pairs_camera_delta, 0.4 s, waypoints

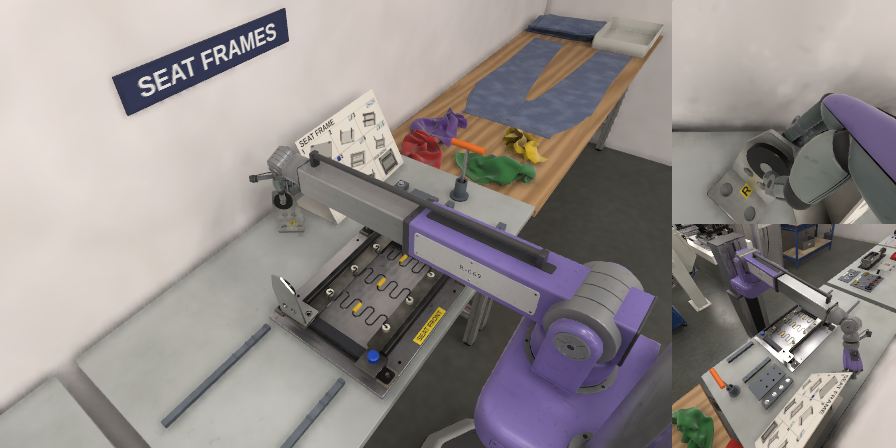R -168 -90 1406, 5 73 68, -19 -66 73, 27, tips 15 26 122, 21 67 123, 4 69 123, -12 69 119, -27 70 107. Base. Camera 999, -4 -73 -68

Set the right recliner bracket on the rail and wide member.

grip=-14 thumb thumb_x=+0 thumb_y=+6 thumb_z=+0 index index_x=+0 index_y=-8 index_z=-1 middle middle_x=+0 middle_y=-8 middle_z=+0 ring ring_x=+0 ring_y=-8 ring_z=+0 little little_x=+0 little_y=-8 little_z=+0
